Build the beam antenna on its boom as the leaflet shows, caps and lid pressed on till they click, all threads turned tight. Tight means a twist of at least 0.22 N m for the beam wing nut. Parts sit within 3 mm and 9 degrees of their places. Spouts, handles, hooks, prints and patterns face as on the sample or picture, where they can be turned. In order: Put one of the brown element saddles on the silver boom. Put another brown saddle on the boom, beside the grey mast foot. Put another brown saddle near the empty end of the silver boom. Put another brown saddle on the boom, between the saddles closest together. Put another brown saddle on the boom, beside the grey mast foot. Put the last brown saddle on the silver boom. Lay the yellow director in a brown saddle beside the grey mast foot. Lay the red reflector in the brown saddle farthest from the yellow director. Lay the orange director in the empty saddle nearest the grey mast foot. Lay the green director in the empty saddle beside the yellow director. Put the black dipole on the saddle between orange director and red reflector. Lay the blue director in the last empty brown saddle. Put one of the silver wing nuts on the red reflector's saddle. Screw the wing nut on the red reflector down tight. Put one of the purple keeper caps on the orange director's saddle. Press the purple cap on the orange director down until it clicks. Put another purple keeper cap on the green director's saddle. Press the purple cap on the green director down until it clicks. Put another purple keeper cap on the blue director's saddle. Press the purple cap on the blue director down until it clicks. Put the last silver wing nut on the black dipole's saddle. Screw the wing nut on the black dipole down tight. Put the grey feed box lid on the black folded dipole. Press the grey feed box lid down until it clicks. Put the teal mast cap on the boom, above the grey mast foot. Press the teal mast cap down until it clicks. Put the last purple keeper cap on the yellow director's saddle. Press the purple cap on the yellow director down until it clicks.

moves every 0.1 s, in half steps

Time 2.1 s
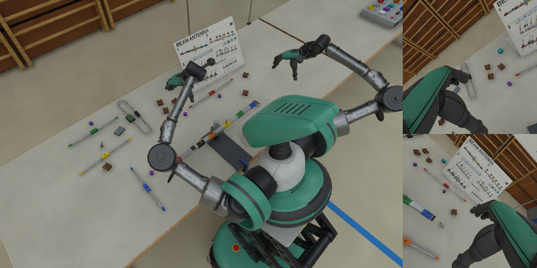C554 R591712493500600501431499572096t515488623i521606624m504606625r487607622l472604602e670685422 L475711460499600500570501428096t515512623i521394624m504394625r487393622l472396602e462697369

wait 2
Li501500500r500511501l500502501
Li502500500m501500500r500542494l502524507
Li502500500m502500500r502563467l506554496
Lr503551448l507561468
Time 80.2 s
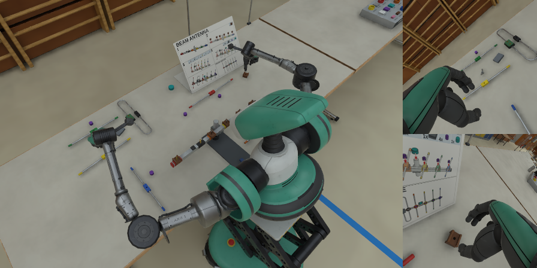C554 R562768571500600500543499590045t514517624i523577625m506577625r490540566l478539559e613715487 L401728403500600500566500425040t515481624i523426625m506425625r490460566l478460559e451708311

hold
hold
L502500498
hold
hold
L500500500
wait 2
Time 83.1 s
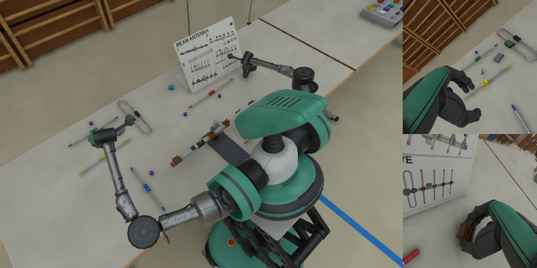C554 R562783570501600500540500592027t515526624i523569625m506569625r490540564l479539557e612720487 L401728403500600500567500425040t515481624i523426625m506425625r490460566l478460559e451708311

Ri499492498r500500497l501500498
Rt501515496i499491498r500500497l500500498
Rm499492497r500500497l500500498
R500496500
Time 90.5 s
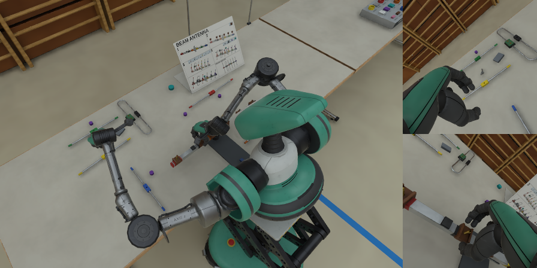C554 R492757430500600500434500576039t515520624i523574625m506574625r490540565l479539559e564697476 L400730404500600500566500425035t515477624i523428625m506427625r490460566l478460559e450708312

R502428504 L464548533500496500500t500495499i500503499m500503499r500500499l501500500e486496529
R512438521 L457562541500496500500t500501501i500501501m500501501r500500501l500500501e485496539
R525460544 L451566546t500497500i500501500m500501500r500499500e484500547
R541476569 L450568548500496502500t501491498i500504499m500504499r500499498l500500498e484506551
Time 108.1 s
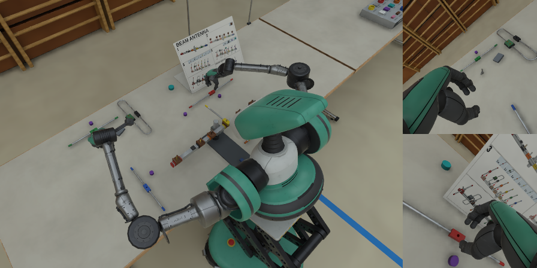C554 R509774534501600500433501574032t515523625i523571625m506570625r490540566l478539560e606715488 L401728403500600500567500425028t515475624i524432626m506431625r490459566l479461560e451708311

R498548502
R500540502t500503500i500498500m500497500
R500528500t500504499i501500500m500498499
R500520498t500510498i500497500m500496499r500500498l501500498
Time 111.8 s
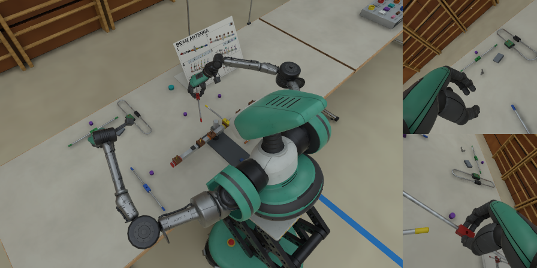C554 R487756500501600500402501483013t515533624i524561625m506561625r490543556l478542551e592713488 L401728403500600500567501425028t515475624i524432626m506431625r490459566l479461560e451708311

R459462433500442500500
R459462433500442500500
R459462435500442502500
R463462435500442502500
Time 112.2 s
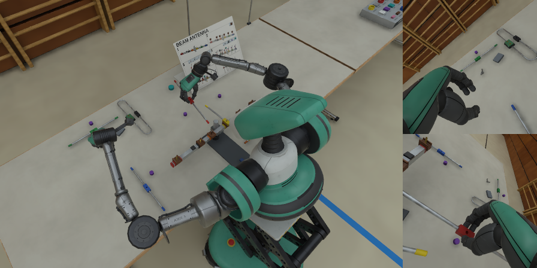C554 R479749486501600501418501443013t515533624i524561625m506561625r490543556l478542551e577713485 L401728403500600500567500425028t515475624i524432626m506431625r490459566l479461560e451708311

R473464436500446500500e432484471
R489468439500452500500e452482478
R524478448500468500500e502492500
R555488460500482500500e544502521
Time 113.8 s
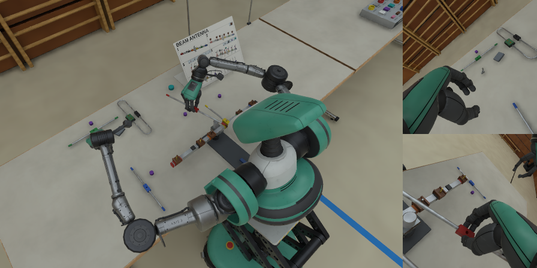C554 R485742465500600500444500417013t515533624i524561625m506561625r490543556l478542551e576711479 L399728400500600500565500424028t515475624i524432626m506431625r490459566l479461560e447708307

B485533487
B483537484
B482541483
Rt501518494i498489496 B481545482
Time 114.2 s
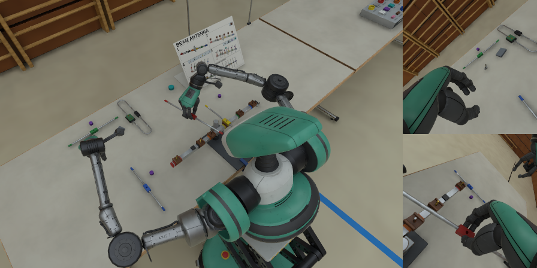C554 R482742453500600500440500420013t515533624i524561625m506561625r490543556l478542551e574711463 L394728392500600500562500421028t515475624i524432626m506431625r490459566l479461560e438708298

B479548480
B478549479
B478550479
B478551479
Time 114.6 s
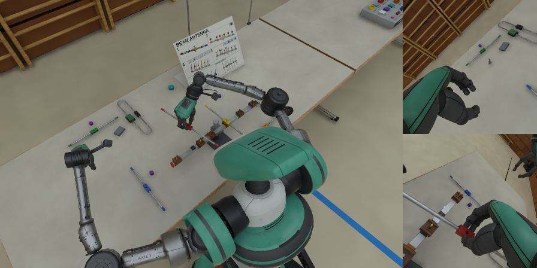C554 R478742438500600500435500424013t515533624i523561625m506561625r490543556l478542551e570711442 L386728382500600500557500418028t515475624i524432626m506431625r490459566l479461560e424708285

B478551479
B478550479
B479548480
L502498500 B480545481
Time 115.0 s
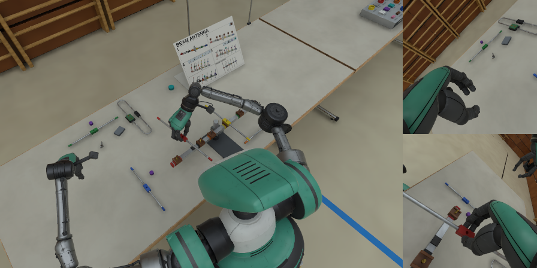C554 R472742422501600500431500428013t515533624i523561625m506561625r490543556l478542551e565711421 L377728373500600501552500414028t515475624i524432626m506431625r490459566l479461560e409708274

B481541483
B483537485
B486533487
B488528488
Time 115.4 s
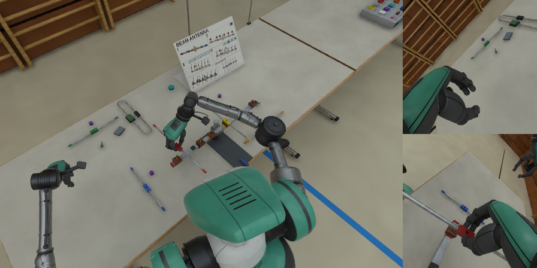C554 R468741411500600500427500431013t515533624i523561625m506561625r490543556l478542551e560711405 L370728365500600501548501412028t515475624i524432626m506431625r490459566l479461560e398708265

B490522491
B492516493
R504498502500500500500 B496510496
hold
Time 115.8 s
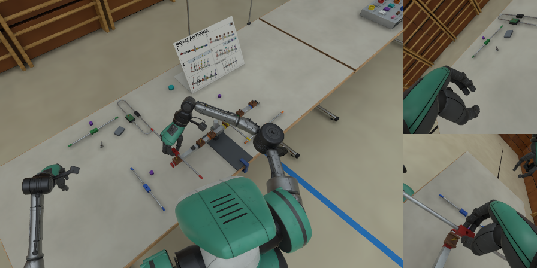C554 R465741405501600500426501433013t515533624i523561625m506561625r490543556l478542551e558711398 L367728362500600501546501411028t515475624i524432626m506431625r490459566l479461560e392708262

hold
hold
hold
hold
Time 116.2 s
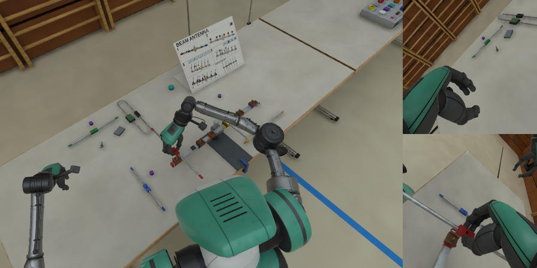C554 R466742406501600500426500433013t515533624i523561625m506561625r490543556l478542551e558711398 L367728363500600500546500411028t515475624i524432626m506431625r490459566l479461560e392708262

hold
hold
hold
R498508502
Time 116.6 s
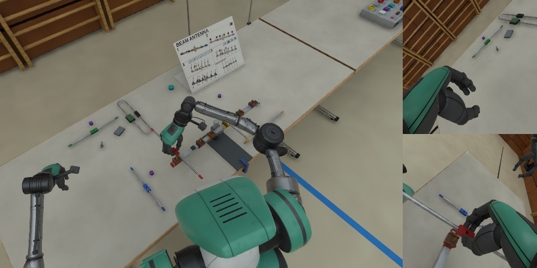C554 R465742406501600500426501433013t515533624i523561625m506561625r490543556l478542551e558711398 L367728363500600500546500411028t515475624i524432626m506431625r490459566l479461560e392708262

R494516506
R494522506
R494520506
R496512504
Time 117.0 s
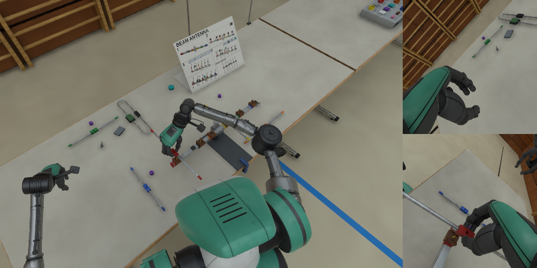C554 R464746407501600500426501433013t515533624i523561625m506561625r490543556l478542551e556713398 L367728363500600500546500411028t515475624i524432626m506431625r490459566l479461560e392708262

hold
hold
hold
hold
R508504497
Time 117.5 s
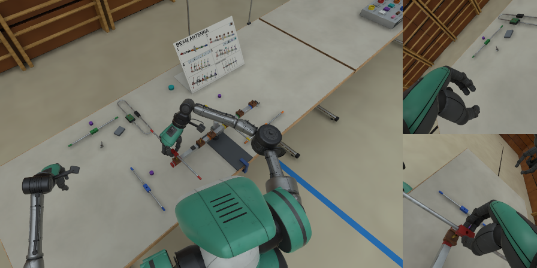C554 R464746407501600500426501433013t515533624i523561625m506561625r490543556l478542551e556713398 L367728363500600500546500411028t515475624i524432626m506431625r490459566l479461560e392708262

R514512493
R512520495
R506524498
R502522500
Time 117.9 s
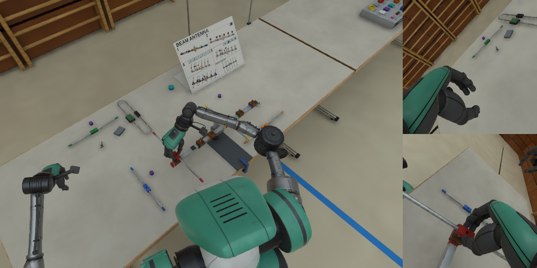C554 R466751407501600500426501433013t515533624i523561625m506561625r490543556l478542551e559716398 L367728363500600500546500411028t515475624i524432626m506431625r490459566l479461560e392708262

R500518500
R500510500
hold
hold
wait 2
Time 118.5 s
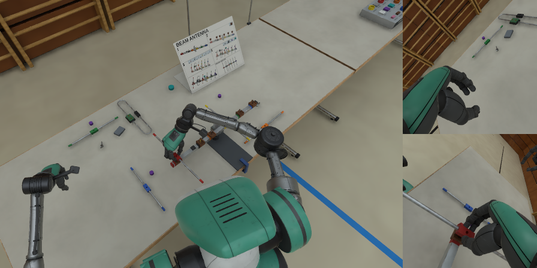C554 R466753407501600500426501433013t515533624i523561625m506561625r490543556l478542551e559717398 L367728363500600500546500411028t515475624i524432626m506431625r490459566l479461560e392708262

R502504500
R502510500
R502512502
R502510502
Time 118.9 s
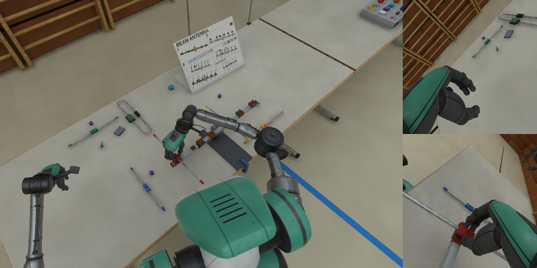C554 R466755407501600500426500433013t515533624i523561625m506561625r490543556l478542551e559718398 L367728363500600500546500411028t515475624i524432626m506431625r490459566l479461560e392708262

R498508496
R496506494
R502502500
R509502507e504494502
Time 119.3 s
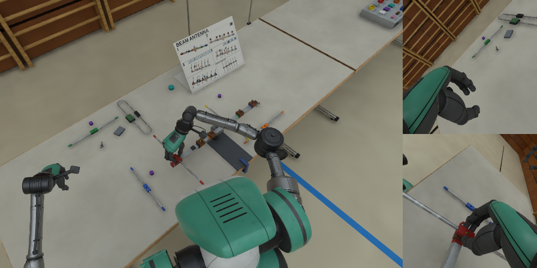C554 R466756407501600500426500433013t515533624i523561625m506561625r490543556l478542551e559718398 L367728363500600500546500411028t515475624i524432626m506431625r490459566l479461560e392708262

R504500504
R500502500t501514496i499492498m500493498
R500500498t500504499i500497499m500497499
Rt500499500i500500499m500500499
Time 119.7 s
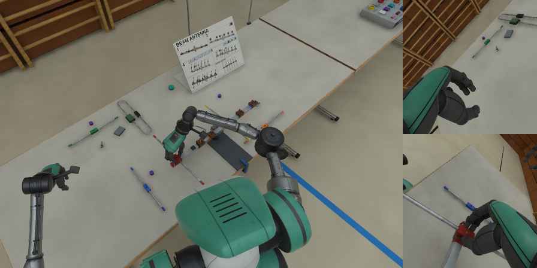C554 R466756407501600500426500433014t515532624i523561625m506562625r490543556l478542551e560718398 L367728363500600500546500411028t515475624i524432626m506431625r490459566l479461560e392708262

Rt500499500i500501500m500501500
Rt500498500i500502500m500502500
R500498500t500498500i500502500m500502500
Rt500494500i500505500m500506500r500499501l500499501
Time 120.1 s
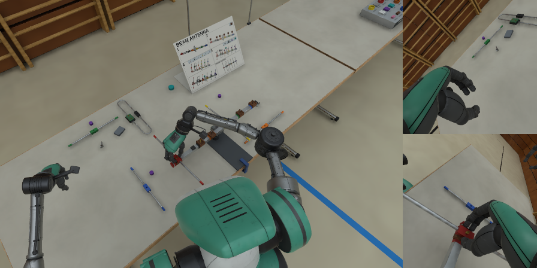C554 R466756407501600500426501433019t515530625i523564625m506564625r490543556l478542551e560718398 L367728363500600500546500411028t515475624i524432626m506431625r490459566l479461560e392709262

Rm500505500r500499502l500500503
Rm500503500r500498506l500499504
Rr500499504l501498506
Rr500497504
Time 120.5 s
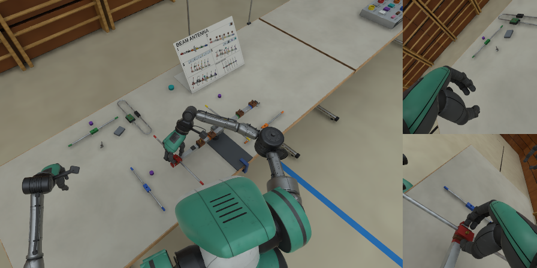C554 R466756407501600500426501433028t515525625i523568625m506568625r490541561l478540556e560718398 L367728363500600500546500411028t515475624i524432626m506431625r490459566l479461560e392709262

Rr500498503l500500502
Rr500499503l500500502
hold
Rr500500502
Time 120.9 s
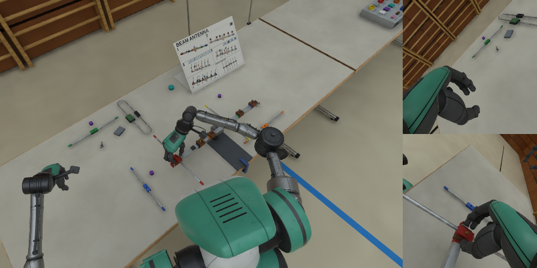C554 R466756407501600500426501433028t515525625i523568625m506568625r490539564l478540559e560718398 L367728363500600500546500411028t515475624i524432626m506431625r490459566l479461560e392709262

Rr500501502
Rl501499501
R500498500
R500486500
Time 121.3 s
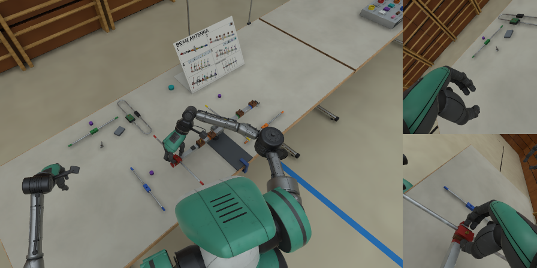C554 R466756407501600500426501433028t515525625i523568625m506568625r490540566l479539560e560718398 L367728363500600500546500411028t515475624i524432626m506431625r490459566l479461560e392709262

R500468500t500498500i500502500m500502500
R500444500500504500500
R504430500500510500500
R521442510500516500500
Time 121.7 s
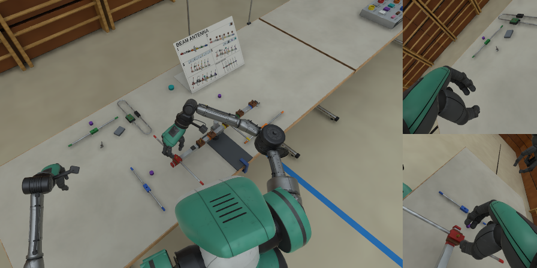C554 R466744407500600500423500437032t514523625i523570625m506570625r490540566l479539560e559714398 L367728363500600500546500411028t515475624i524432626m506431625r490459566l479461560e392708262

R542468523500520500500e546482498
R567488539500526500500e570490497
R586496550500530500500e586498491
R594502553500532500500e587506487
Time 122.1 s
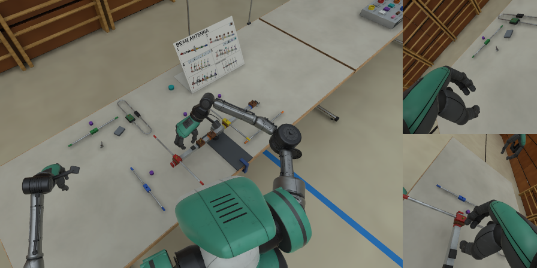C554 R482741416500600500411500454032t514523625i523570625m506570625r490540566l479539560e573712397 L367728363500600500546500411028t515475624i524432626m506431625r490459566l479461560e392708262

R594500555500532500500e583504482
R592502555500532498500e575504478
R592502555500532498500e570502475
R594502553500532500500e566502473
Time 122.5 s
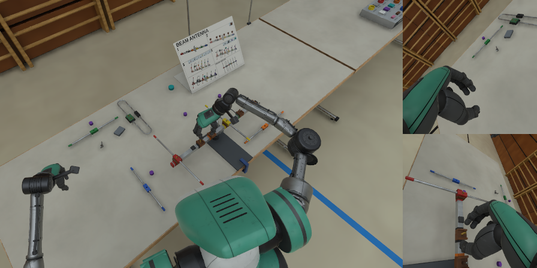C554 R502742428500600500403501476032t514523625i523570625m506570625r490540566l479539560e590713393 L367728363500600501546500411028t515475624i524432626m506431625r490459566l479461560e392708262

R594502555500532500500e560502471
R594502555500532500500e556502470
R594500555500532498500e546500472
R594500555500532498500e542502473
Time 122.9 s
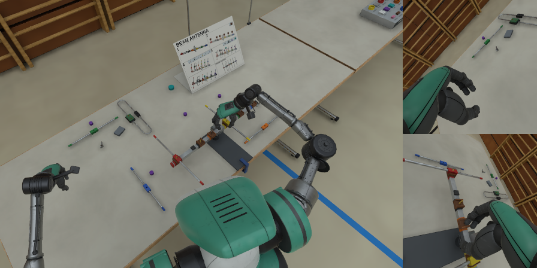C554 R522742440501600500400501500032t514523625i523570625m506570625r490540566l479539560e603713386 L367728363500600501546500411028t515475624i524432626m506431625r490459566l479461560e392708262

R592500555500530500500e534500475
R592504555500530500500e530502478
R593500557502532500500e528498476
R594502555502532498500
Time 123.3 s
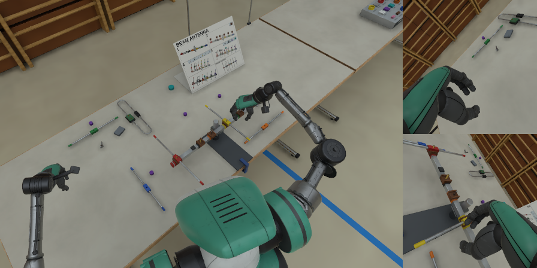C554 R543743452500600500403500524032t514523625i523570625m506570625r490540566l479539560e610713381 L367728363500600500546500411028t515475624i524432626m506431625r490459566l479461560e392708262

R594498555502532498500
R594504555500532498500
R592502555500532500500
R592506555500534500500
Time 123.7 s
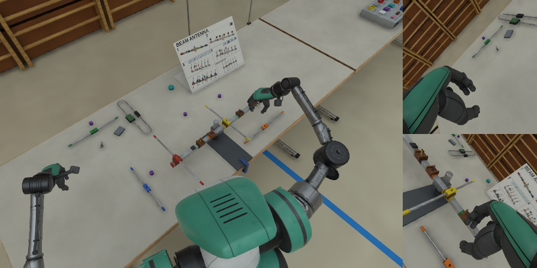C554 R563743464500600500411500546032t514523625i523570625m506570625r490540566l479539560e612713379 L367728363500600500546500411028t515475624i524432626m506431625r490459566l479461560e392708262

R586516552502534500500
R565544539502536498500
R542570525502536498500
R521586510500530500500
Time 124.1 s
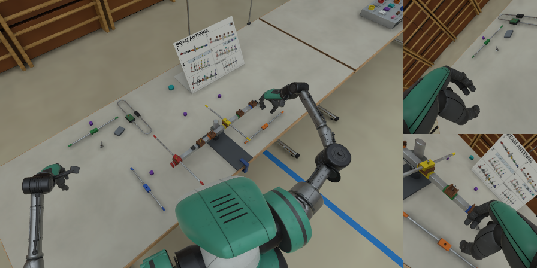C554 R575754472501600500426501567032t514523625i523570625m506570625r490540566l479539560e614715377 L367728363500600500546500411028t515475624i524432626m506431625r490459566l479461560e392708262

R506584502500524500500
R500564500502516500500
R500540500
R500520498
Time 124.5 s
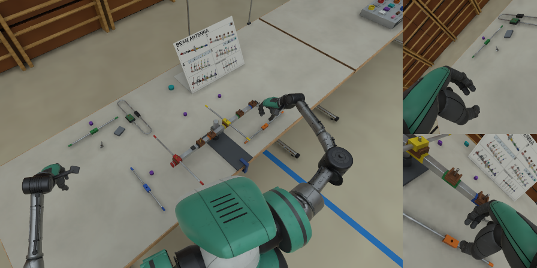C554 R576767472500600500433500574032t514523625i523570625m506570625r490540566l479539560e616718375 L367728363500600500546500411028t515475624i524432626m506431625r490459566l479461560e392708262

hold
hold
R498498500
hold
hold
R500498500
hold
R500498500
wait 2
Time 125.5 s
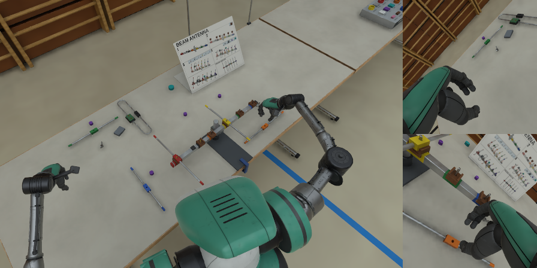C554 R576767472500600500433500574032t514523625i523570625m506570625r490540566l479539560e616718375 L367728363500600500546500411028t515475624i524432626m506431625r490459566l479461560e392708262

R502508498
R504520496
R507538491
R509552489
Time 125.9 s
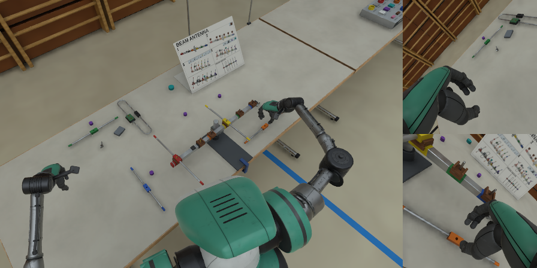C554 R577773471501600500433500574032t514523625i523570625m506570625r490540566l479539560e617719374 L367728363500600500546500411028t515475624i524432626m506431625r490459566l479461560e392708262

R508552493
R504544498500502500500t501503500i500498500m500497500
R502532500t501506499m500498500l500500499e498498502
R502522498t501503500l500500499
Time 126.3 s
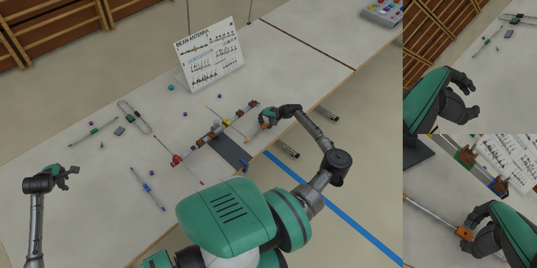C554 R577782470501600500433500574026t515527624i523568625m506568625r490540566l479539559e617720374 L367728363500600500546500411028t515475624i524432626m506431625r490459566l479461560e392708262

R500510500t500506499i500498500m500498500
Rt500499500i500499500m500499500l500500501
hold
Rt500500501i500498500m500498500
Rt500503500i500495500m500495500
